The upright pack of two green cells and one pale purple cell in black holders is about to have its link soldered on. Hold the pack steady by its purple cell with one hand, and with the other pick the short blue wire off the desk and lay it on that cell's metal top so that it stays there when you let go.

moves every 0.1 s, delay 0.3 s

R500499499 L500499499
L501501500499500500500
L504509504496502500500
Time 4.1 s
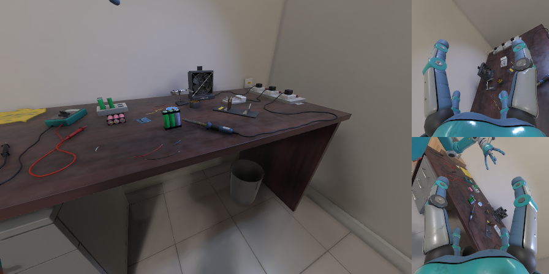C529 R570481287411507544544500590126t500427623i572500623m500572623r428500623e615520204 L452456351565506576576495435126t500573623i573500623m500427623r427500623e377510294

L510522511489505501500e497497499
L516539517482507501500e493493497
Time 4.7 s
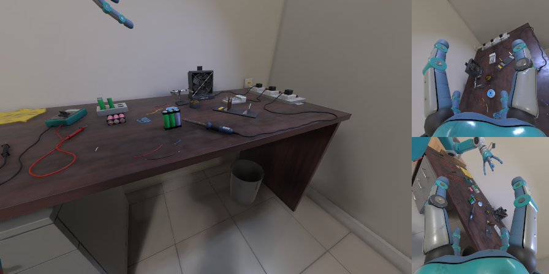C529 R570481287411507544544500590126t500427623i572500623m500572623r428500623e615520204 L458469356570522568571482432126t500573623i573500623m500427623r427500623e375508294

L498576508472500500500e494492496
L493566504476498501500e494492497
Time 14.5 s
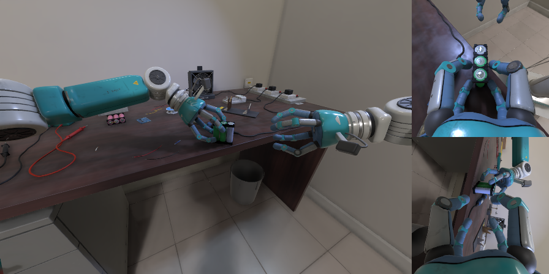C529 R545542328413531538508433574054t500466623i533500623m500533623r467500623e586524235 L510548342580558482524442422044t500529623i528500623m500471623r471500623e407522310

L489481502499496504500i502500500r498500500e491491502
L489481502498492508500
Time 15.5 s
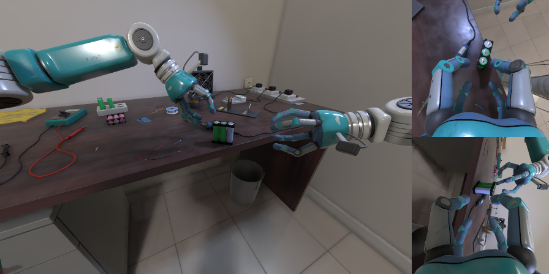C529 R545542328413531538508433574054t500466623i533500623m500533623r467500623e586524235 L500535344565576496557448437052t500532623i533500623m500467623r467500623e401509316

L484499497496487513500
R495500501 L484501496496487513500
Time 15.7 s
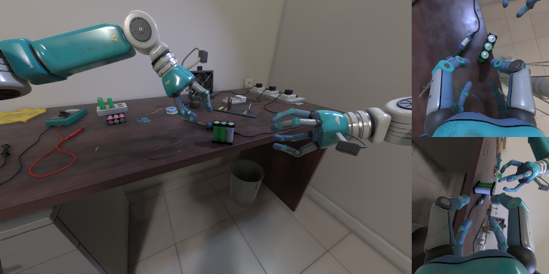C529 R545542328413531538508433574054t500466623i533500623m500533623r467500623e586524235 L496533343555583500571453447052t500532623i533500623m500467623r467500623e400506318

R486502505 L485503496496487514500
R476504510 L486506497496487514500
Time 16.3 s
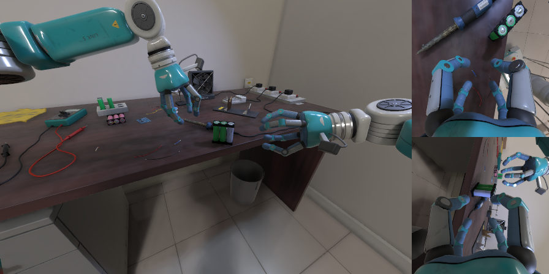C529 R538544331413531538508433574054t500466623i533500623m500533623r467500623e582523237 L485536342526596504594476475052t500532623i533500623m500467623r467500623e402499321

R493500502 L489508497496488513500
L492506498497491510500
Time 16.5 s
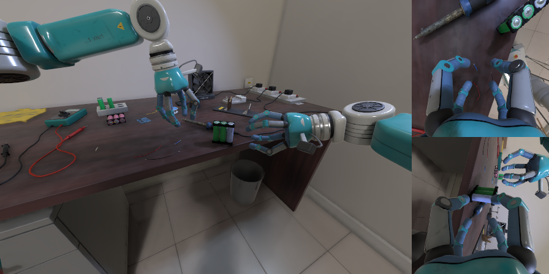C529 R531546334413531537508433574054t500466623i533500623m500533623r467500623e577522241 L482538341516599504598484486052t500532623i533500623m500467623r467500623e404499322

L496502499
L499499499500499501500
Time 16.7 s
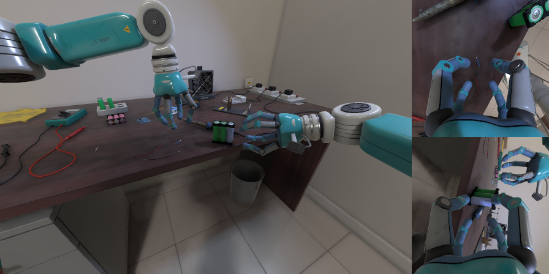C529 R528546335413531537508433574054t500466623i533500623m500533623r467500623e575521243 L480540341506600502600494495052t500532623i533500623m500467623r467500623e406499323

hold
hold
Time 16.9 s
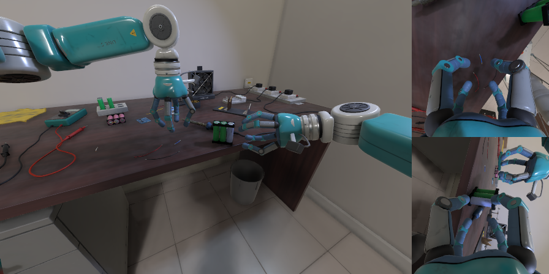C529 R528546335413531538508433574054t500466623i533500623m500533623r467500623e574521243 L478542341500600500600500501052t500532623i533500623m500467623r467500623e408499324

Lt500502501i503500501m500498501r496500501
Lt500512504i516500503m500488503r486500502
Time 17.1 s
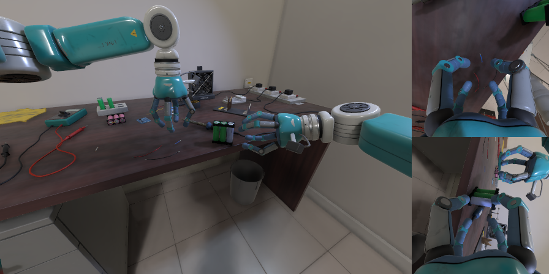C529 R528546335413531538508433574054t500466623i533500623m500533623r467500623e574521243 L478542341500600500600500501052t500532623i533500623m500467623r467500623e408499324

Lt500526504i539500500m500474503r464500501
Lt500531500i550500491m500466499r445500488
Lt500526497i542500486m500471497r453500484
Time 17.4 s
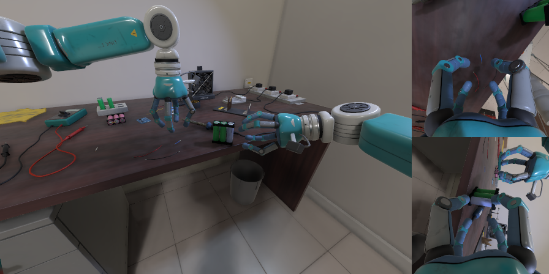C529 R528546335413531538508433574054t500466623i533500623m500533623r467500623e574521243 L478542340500600500600500501054t500534624i534500624m500466624r465500624e408499324

Lt500516496
Li512500492r487500490
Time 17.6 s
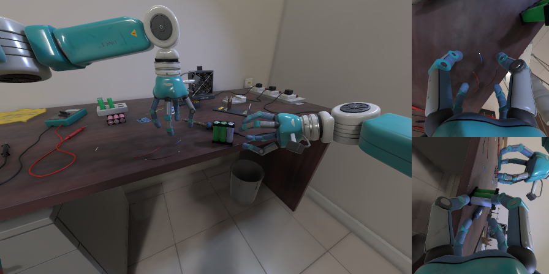C529 R528546335413531538508433574054t500466623i533500623m500533623r467500623e574521243 L478542340500600500600500501087t500551627i558500626m500450627r444500626e408499324

Li507500495
hold
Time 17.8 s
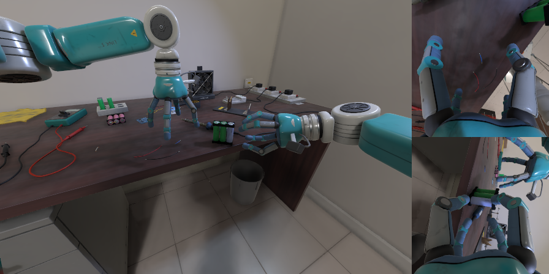C529 R528546335413531538508433574054t500466623i533500623m500533623r467500623e574521243 L478542340500600500600500501123t500567625i584500617m500432625r412500615e408499324

R496499502 L499499499t500490500i505500496m500508500
R489501505 L499500499t500487500m500512500
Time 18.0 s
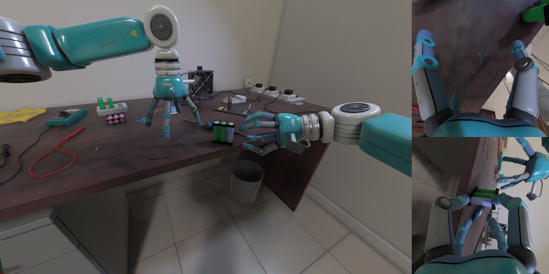C529 R528546335413531538508433574054t500466623i533500623m500533623r467500623e574521243 L478542340500600500600500501126t500572623i590500613m500428624r406500610e408499324

R484502508 L500502500t500489499
R483502508 L500502500t500492500m500509499
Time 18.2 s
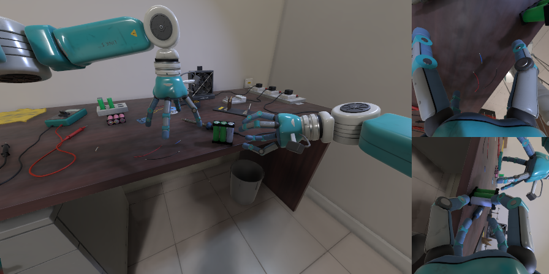C529 R528546335413531538508433574054t500466623i533500623m500533623r467500623e574521243 L478542340500600500600500501126t500572623i593500611m500427624r404500609e408499324

R484502507 L500503499t500494500m500510499
R487501505 L500503499t500495500m500510499
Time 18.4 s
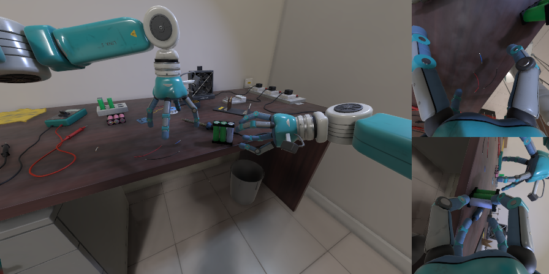C529 R525547337413531538508433574054t500466623i533500623m500533623r467500623e573520244 L478542340500600500600500501111t500561623i595500609m500437624r404500608e408499324

R491500503t500506500i495500500m500495500r505500500 L500504499t500495500m500511500
L500504499t500494500m500512498
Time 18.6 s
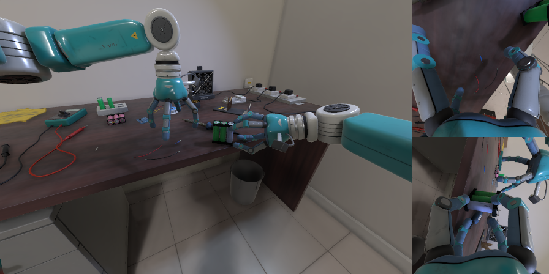C529 R522548338413531538508433574054t500466623i533500623m500533623r467500623e569517247 L478543341500600500600500501102t500557623i596500608m500442624r404500608e408499324

Rt500506500i494500500m500494500r506500500 L500504499t500493500m500512495
Rt500506500i494500500m500494500r506500500 L500505499t500492500m500512492
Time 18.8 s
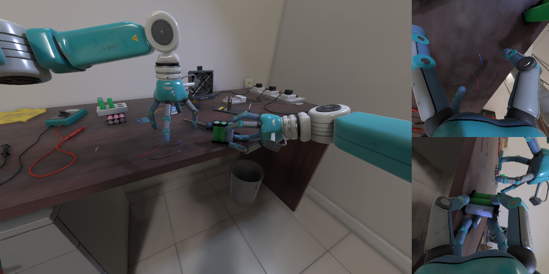C529 R519548340413531538508433574054t500466623i533500623m500533623r467500623e567515248 L478544341500600500600500501092t500554623i596500608m500448623r404500608e408500324

Rt500506500i494500500m500494500r506500500 L500505499t500493499m500514490
Rt500506500i494500500m500494500r506500500 L500505499t500493497m500512493
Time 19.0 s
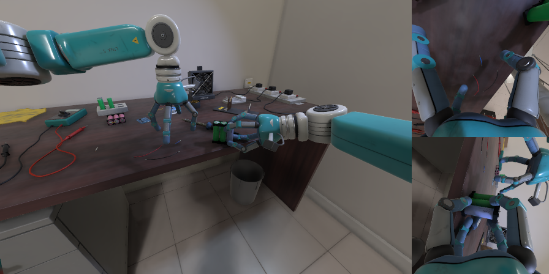C529 R519548340413531538508433574045t500471623i530500623m500530623r470500623e566514249 L478545340500600500600500501081t500550623i596500608m500456622r404500608e408500324

Rt500506500i494500500m500494500r506500500 L500505499t500491494m500511496
Rt500506500i494500500m500494500r506500500 L500506499t500489491m500510499
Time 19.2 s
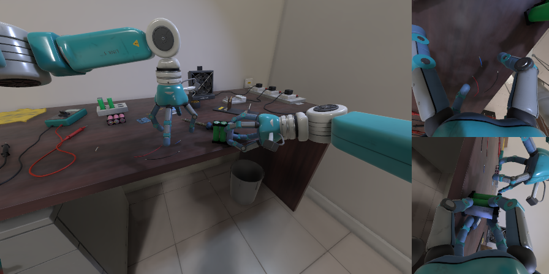C529 R519548340413531538508433574038t500475624i526500623m500526623r474500623e566514249 L478546340500600500600500501068t500545623i596500608m500464617r404500608e408501324

Rt500506500i494500500m500494500r506500500 L500506499t500489491m500512499
Rt500501499i494500499m500499499r501500499 L500505499t500491494m500506500
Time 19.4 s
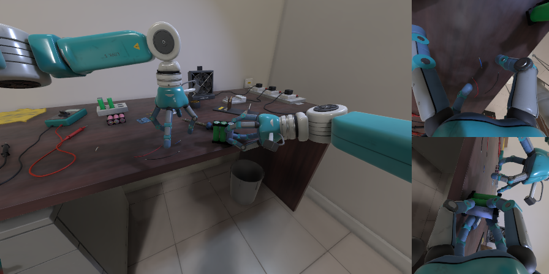C529 R519548340413531538508433574031t500478624i523500623m500523623r477500623e566514249 L478548340500600500600500501056t500541621i596500608m500471612r404500608e408501323

Rt500504497i494500497m500494497r506500497 L500504499t500493497m500506499
Rt500506497i492500496m500491496r508500496 L500504500t500494499m500503500
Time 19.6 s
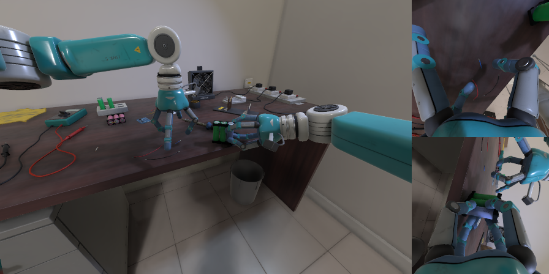C529 R519549340413531538508433574027t500480624i521500624m500521624r479500624e566514249 L478549340500600500600500501046t500535617i596500608m500476612r404500608e408502323

Ri494500497m500492497 L500504500t500495500
Ri494500497 L500503499t500494500
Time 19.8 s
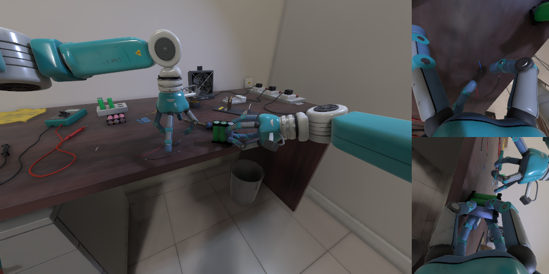C529 R519548340413531538508433574026t500481624i519500624m500520624r480500624e566515249 L478551340500600500600500501032t500527612i596500608m500482611r404500608e408503323

L500502499t500494500
L500502499t500495500
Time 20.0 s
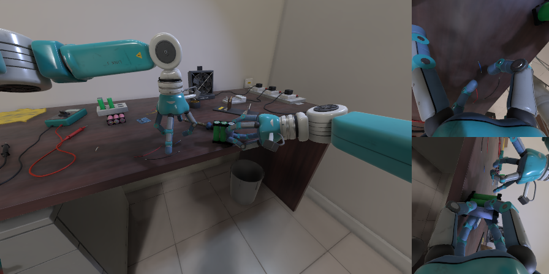C529 R519549340413531538508433574024t500482623i519500623m500519623r481500623e566514249 L479552340500600500600500501027t500524611i596500608m500484611r404500608e408503323

L500502499t500500499m500501500
L500501499t500499499i499500502m500504498r502500502
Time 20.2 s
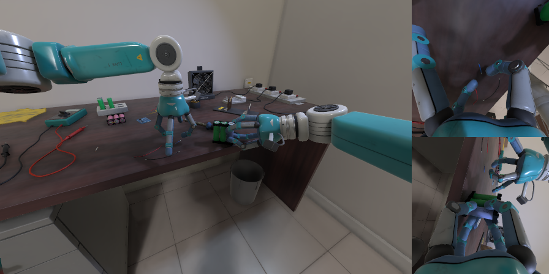C529 R519549340413531538508433574024t500482623i519500623m500519623r481500623e566514249 L479553340500600500600500501023t500520611i596500608m500484611r404500608e408504322

L500502500t500498500i501500500m500501500r500500501
L500505500t500498499i499500501m500503498r501500501
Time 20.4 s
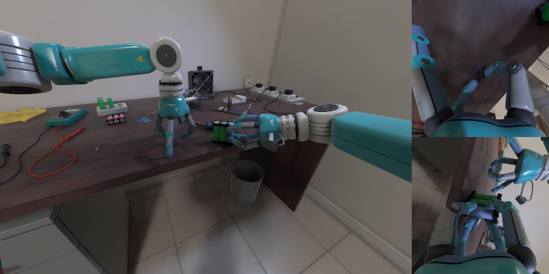C529 R519549340413531538508433574024t500482623i519500623m500519623r481500623e566514249 L479553340500600500600500501020t500518611i596500608m500484611r404500608e408504322

L500506499t500497499i495500504m500503498r504500504
L499506499t500499501i500500499m500498501r499500499
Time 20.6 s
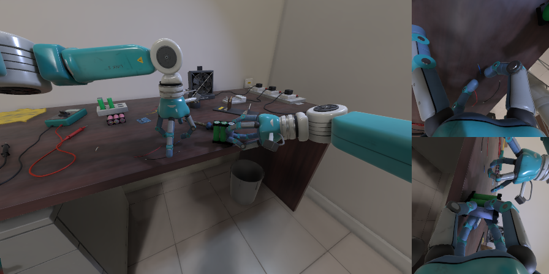C529 R519549340413531538508433574024t500482623i519500623m500519623r481500623e566514249 L479554340500600500600500501018t500518610i596500609m500486611r404500609e408504322

L499505499i502500498
L500504499i503500498r497500497
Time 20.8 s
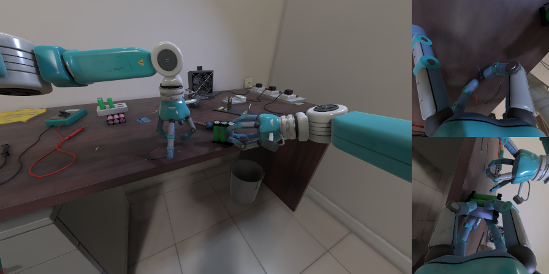C529 R519549340413531538508433574024t500482623i519500623m500519623r481500623e566514249 L479555340500600500600500501016t500516611i596500608m500486611r404500609e409505322

L500503499
Li503500497
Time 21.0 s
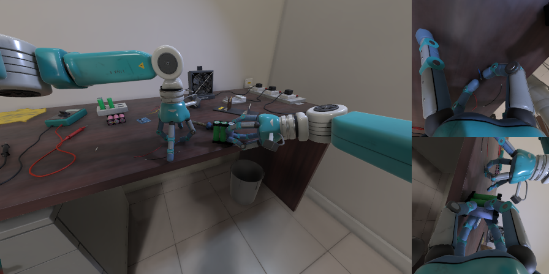C529 R519549340413531538508433574024t500482623i519500623m500519623r481500623e566514249 L479557340500600500600500501014t500515610i591500613m500488610r407500611e409505322

Li503500497
hold
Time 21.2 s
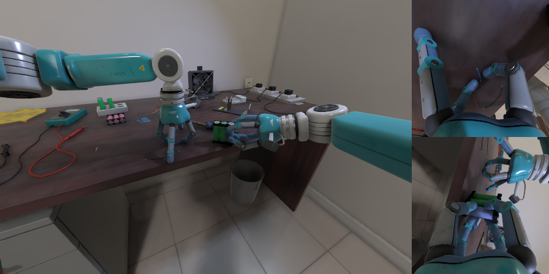C529 R519549340413531538508433574024t500482623i519500623m500519623r481500623e566514249 L479558340500600500600500501017t500515611i592500612m500485611r404500609e409506322

hold
Lt500495500m500505500
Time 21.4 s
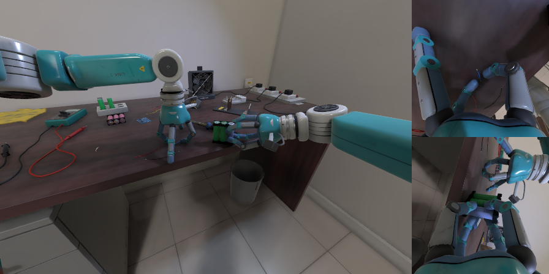C529 R519549340413531538508433574024t500482623i519500623m500519623r481500623e566514249 L479558340500600500600500501017t500515611i593500611m500485611r404500608e409506322

hold
Lm500505500
Lt500496500m500505500
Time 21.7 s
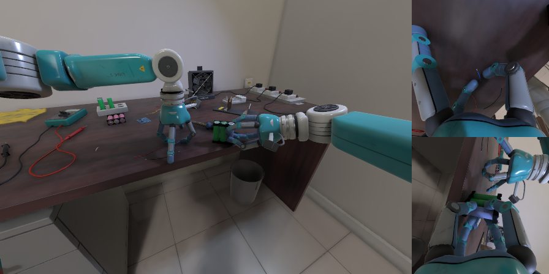C529 R519549340413531538508433574024t500482623i519500623m500519623r481500623e566514249 L479558340500600500600500501017t500515611i596500609m500485611r404500608e409506322

Lt500496500m500505500
Lt500496500m500505500
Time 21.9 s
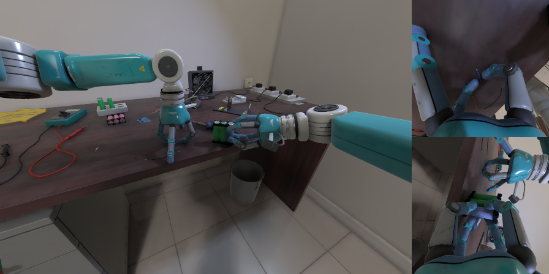C529 R519549340413531538508433574024t500482623i519500623m500519623r481500623e566514249 L479558340500600500600500501010t500511611i596500609m500488611r404500608e409506321

Lt500496501m500505501
Lt500500501m500501500
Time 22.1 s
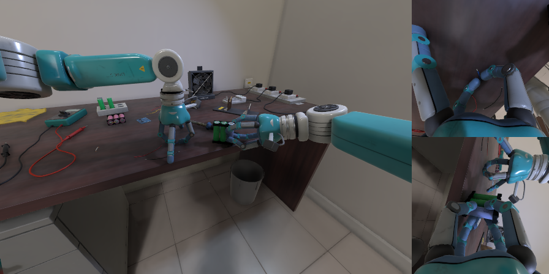C529 R519549340413531538508433574024t500482623i519500623m500519623r481500623e566514249 L479558340500600500600500501006t500509611i596500609m500490611r404500608e409506321

Lt500497498i498500502m500504497r503500502
Lt500497497i495500504m500505496r505500504
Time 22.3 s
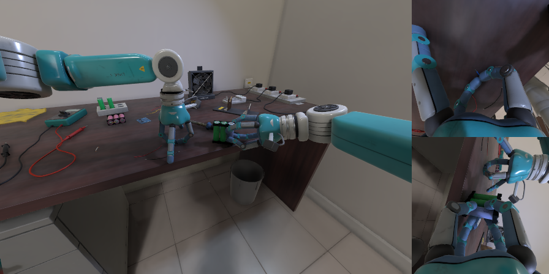C529 R519549340413531538508433574024t500482623i519500623m500519623r481500623e566515249 L479558340500600500600500501000t500507610i596500609m500494611r404500608e409506321

L500497500i495500504r505500504
L500493500t500497498i495500504r505500504
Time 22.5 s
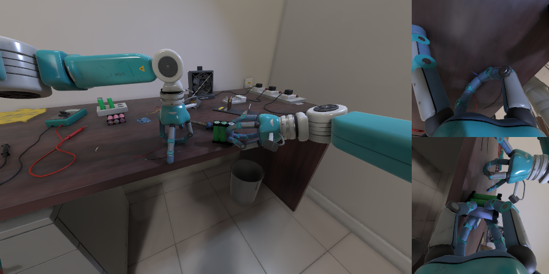C529 R519549340413531538508433574024t500482623i519500623m500519623r481500623e566514249 L479558340500600500600500501000t500505611i596500609m500495611r404500608e409506322

L500490500i495500504r505500504
L500488499i495500504r506500504
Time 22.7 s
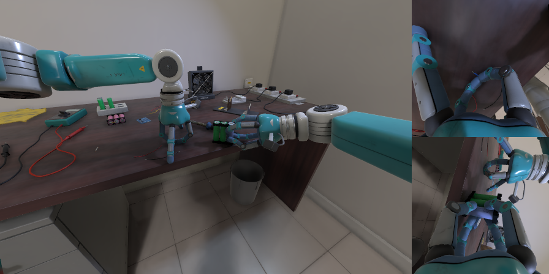C529 R519549340413531538508433574024t500482623i519500623m500519623r481500623e566514249 L479558340500600500600500501000t500505610i595500609m500495611r405500610e409506321

L500486499i494500504r506500504
L500483499i494500504r506500504
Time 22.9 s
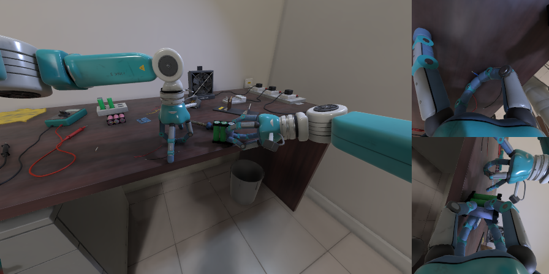C529 R519549340413531538508433574024t500482623i519500623m500519623r481500623e566514249 L479558340500600500600500501000t500505610i592500612m500495611r408500612e409506322

L500486499
L499492499i496500503r505500503
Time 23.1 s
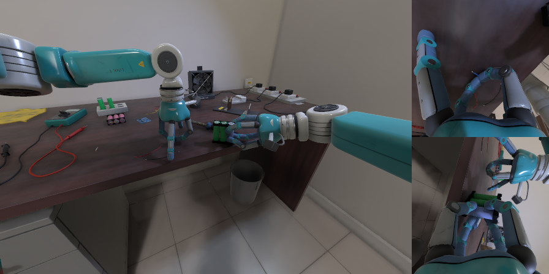C529 R519549340413531538508433574024t500482623i519500623m500519623r481500623e566514249 L479555340500600500600500501000t500505611i589500615m500495611r412500615e409505322

Rm499493497 L499497500
Rm499493497
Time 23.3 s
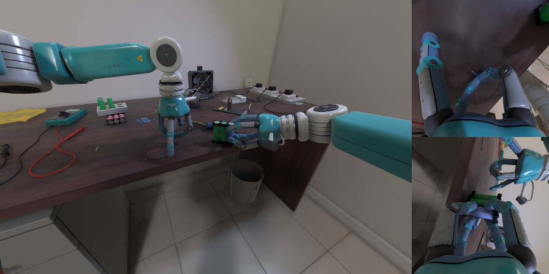C529 R519549340413531538508433574024t500482623i519500623m500519623r481500623e566514249 L479553340500600500600500501000t500505611i586500616m500495611r415500616e409503323

Rm499493497 Li502500499r502500501
Rm499493497 L501494499500502500500
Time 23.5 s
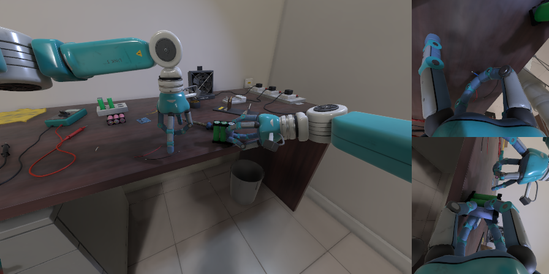C529 R519549340413531538508433574024t500482623i519500623m500519623r481500623e566514249 L479551340500600500600500501000t500505611i583500618m500495611r418500619e408503323

Rm499493497 L504484499500504500500i504500498
Rm499493497 L509472499500507500500
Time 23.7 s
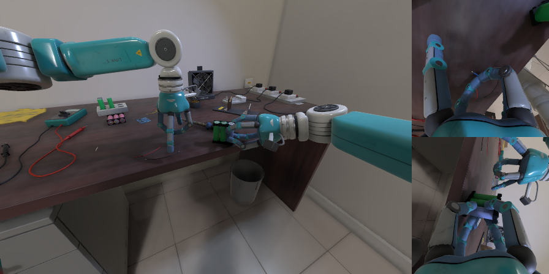C529 R519549340413531538508433574024t500482623i519500623m500519623r481500623e566514249 L479550340500600500600500501000t500505611i582500620m500495611r420500620e408503323

Rm499493497 L514463499500510500500e513479512
Rm499493497 L523463499500512500500e521472516
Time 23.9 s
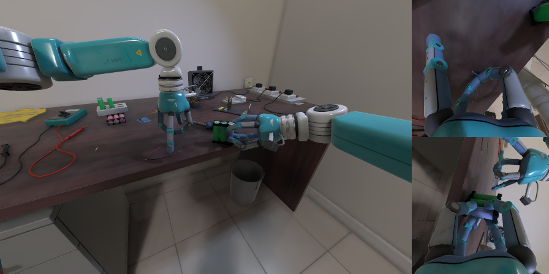C529 R519549340413531538508433574024t500482623i519500623m500519623r481500623e566514249 L479550340500600500600500500000t500505611i584500618m500495611r421500620e409502323

Rm499493497 L534472499500512500500e531476516
Rm499493497 L542482499500512500500e540486513
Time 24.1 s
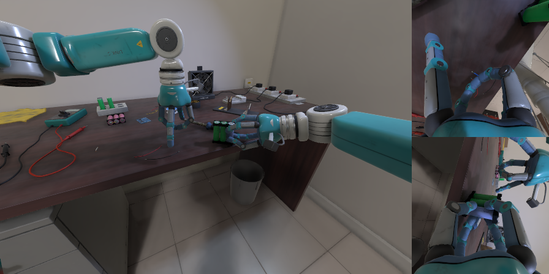C529 R519549340413531538508433574024t500482623i519500623m500519623r481500623e566514249 L480546340500600500600500497000t500505611i585500618m500495611r421500620e410500325

Rm499493497 L546489499500512500500e542488510
Rm499493497 L546495499500512499500e544490507
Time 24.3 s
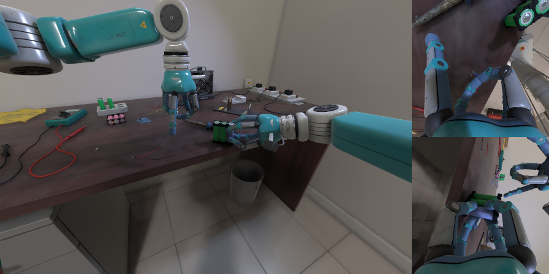C529 R519549340413531538508433574024t500482623i519500623m500519623r481500623e566514249 L485537340500600500599501486000t500505611i584500618m500495611r421500620e415494328

Rm499493497 L545499499500511499500
Rm499493497 L538503498500509500500
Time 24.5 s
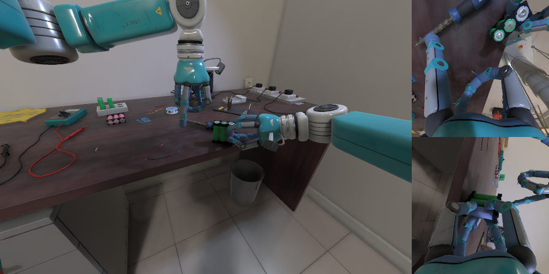C529 R519548340413531538508433574024t500482623i519500623m500519623r481500623e566514249 L494533340499600500597501477000t500505611i584500618m500495611r421500620e423490331

Rm499493497 L527506498500506500500
Rm499493497 L515505499
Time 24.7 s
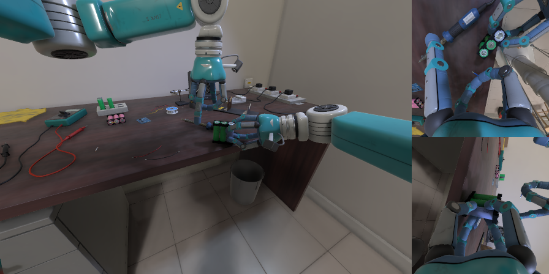C529 R519549340413531538508433574024t500482623i519500623m500519623r481500623e566515249 L504532340500600500595500469000t500505611i584500618m500495611r421500620e433488333

Rm499493497
Rm498493497 L501499500
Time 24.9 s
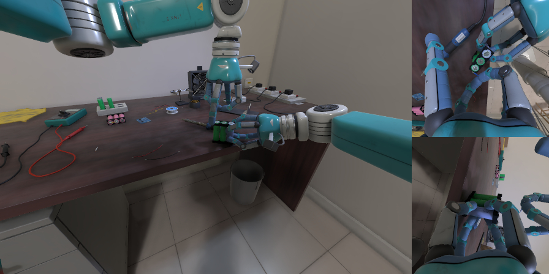C529 R519548340413531538508433574024t500482623i519500623m500519623r481500623e566515249 L513532340499600500592500462000t500505611i584500618m500495611r421500620e441488333

Rm498493497
Rm498493497
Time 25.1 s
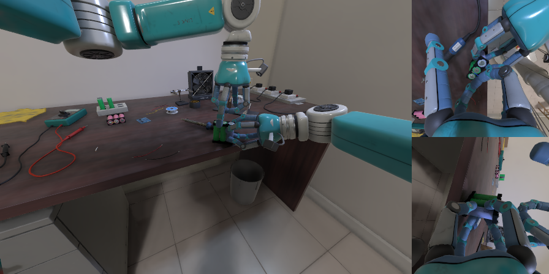C529 R519548340413531538508433574024t500482623i519500623m500519623r481500623e566515249 L517534339499600500592500460000t500505611i584500618m500495611r421500620e445489332

Rm498493497 L500502499
Ri494500498m498493497r508500497 L502509498
